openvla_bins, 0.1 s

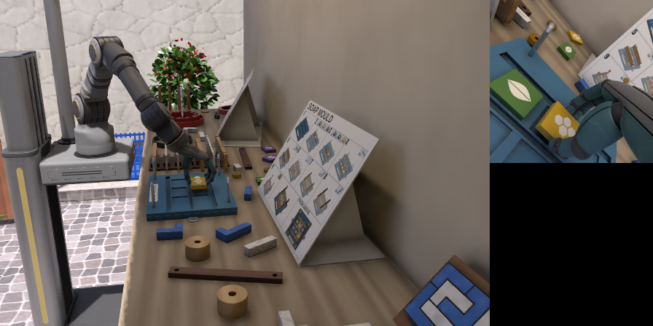R -130 49 1241, 0 95 32, 98 -6 17, 37, tips 13 14 104, 17 63 105, 4 64 105. Base. Camera 490, 0 -95 -32

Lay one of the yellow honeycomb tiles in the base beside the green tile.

129 128 129 127 128 128 70 128 128 128 128 128 128 128 128 128 128 128 128
